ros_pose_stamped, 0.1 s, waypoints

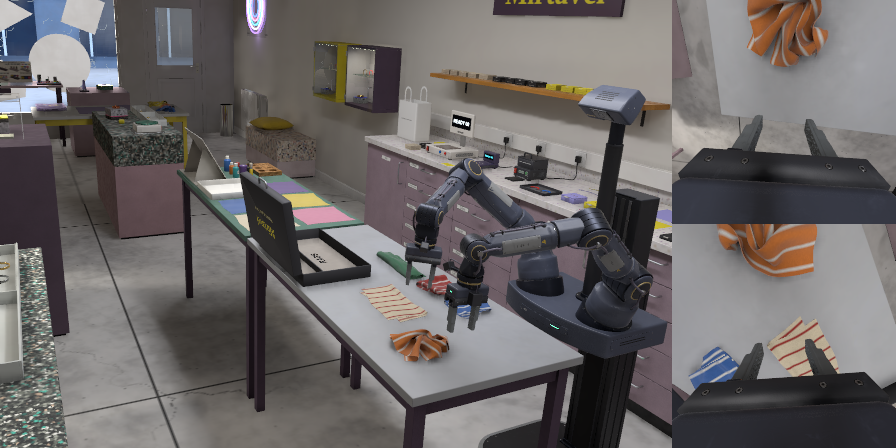R 565 -159 987, 8 -1 -100, 86 -51 7, 60. L 632 156 991, 9 0 -100, -100 0 -9, 60. Base. Camera 1660 1432 1774, -43 -85 -30, -90 43 4
right_pose: {position: {x: 0.5648, y: -0.1591, z: 0.9871}, orientation: {x: 0.869, y: 0.494, z: 0.031, w: 0.023}}
right_gripper: {position: 0.0599}
left_pose: {position: {x: 0.6318, y: 0.1558, z: 0.9913}, orientation: {x: -0.707, y: 0.706, z: -0.030, w: 0.031}}
left_gripper: {position: 0.0603}
base: {forward: 0.0000, left: 0.0000, turn_left: 0.000}

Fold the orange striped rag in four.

right_pose: {position: {x: 0.5904, y: -0.1533, z: 0.9847}, orientation: {x: 0.828, y: 0.559, z: 0.036, w: 0.031}}
left_pose: {position: {x: 0.6403, y: 0.1541, z: 0.9865}, orientation: {x: -0.708, y: 0.706, z: -0.022, w: 0.020}}
base: {forward: -0.0001, left: 0.0000, turn_left: 0.000}
